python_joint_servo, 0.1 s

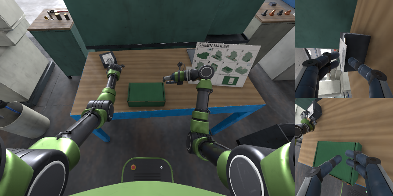R joints 9 16 104 75 -99 90, 606 -121 992, 40 50 -76, 24 -86 -44, 8, tips 0 -13 146, 12 12 147, -12 11 147. L joints -1 40 45 -22 -50 36, 877 303 897, 89 43 -17, -15 -8 -99, 20, tips 0 18 144, 12 -18 146, -12 -18 146. Torso joints 599. Base. Head 0 58. Camera 104 0 1590, 53 0 -85, 0 -100 0
right.servo_j([0.162, 0.283, 1.822, 1.306, -1.721, 1.568])
right.gripper.move(0.008)
right.move_thumb(0.000, -0.013, 0.146)
right.move_index(0.012, 0.012, 0.147)
right.move_middle(-0.012, 0.011, 0.147)
left.servo_j([-0.015, 0.695, 0.782, -0.390, -0.867, 0.630])
left.gripper.move(0.020)
left.move_thumb(0.000, 0.018, 0.144)
left.move_index(0.012, -0.018, 0.146)
left.move_middle(-0.012, -0.018, 0.146)
torso.move(0.599)
base.move(0.000, 0.000, 0.000)
head.move(0.000, 1.012)

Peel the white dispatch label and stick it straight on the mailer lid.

right.move_middle(-0.012, 0.012, 0.147)
left.servo_j([-0.014, 0.697, 0.778, -0.387, -0.868, 0.627])
left.gripper.move(0.017)
left.move_thumb(0.000, 0.016, 0.144)
left.move_index(0.012, -0.016, 0.145)
left.move_middle(-0.012, -0.016, 0.145)
head.move(-0.002, 1.013)
